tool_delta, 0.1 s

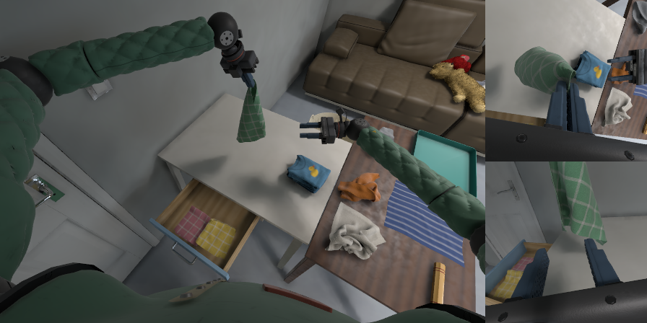R 248 638 625, -98 17 14, 14 1 99, 45. L 26 447 673, 40 90 19, 85 -29 -44, 2. Base. Head 6 53. Camera 1688, 0 81 59, 100 0 0

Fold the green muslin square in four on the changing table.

R500500500500500500500 L500500500500500500503 B500500500
